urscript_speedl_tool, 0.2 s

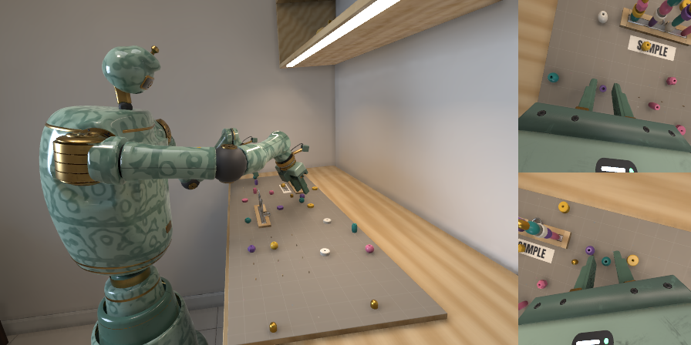R 132 325 963, 40 87 27, 56 -1 -83, 33. L -42 323 1236, 48 88 5, 10 0 -100, 28. Base. Camera 391, -2 25 97, 100 8 0

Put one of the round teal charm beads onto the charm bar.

speedl(in_tool([0.001, 0.000, 0.002, -0.01, -0.02, -0.01]), a=5) # right
rq_move(179) # right
speedl(in_tool([0.000, 0.000, 0.000, 0.00, 0.00, 0.00]), a=5) # left
rq_move(190) # left
set_base([0.000, 0.000, 0.00])
